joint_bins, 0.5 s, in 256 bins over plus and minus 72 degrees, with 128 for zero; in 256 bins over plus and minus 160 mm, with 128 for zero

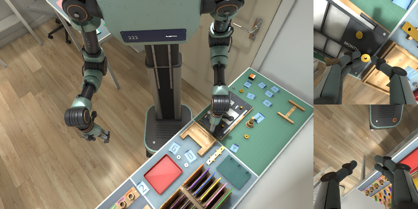R joints -5 11 114 12 -109 -85, 381 -280 202, 0 0 -100, 0 100 0, 41, tips 0 -30 145, 12 28 147, -12 28 147. L joints -29 7 106 6 -76 166, 240 268 50, 0 0 -100, 96 -27 0, 24, tips 0 21 145, 12 -20 147, -12 -20 147. Torso joints 910. Base. Camera 685 90 1069, -49 -11 -87, -5 99 -10

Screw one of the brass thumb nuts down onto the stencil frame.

128 128 128 128 128 128 84 128 128 128 128 128 128 128 128 128 128 128 126 128 130 107 27 128 127 128 128 135 128 128 136 128 128 128 128 128
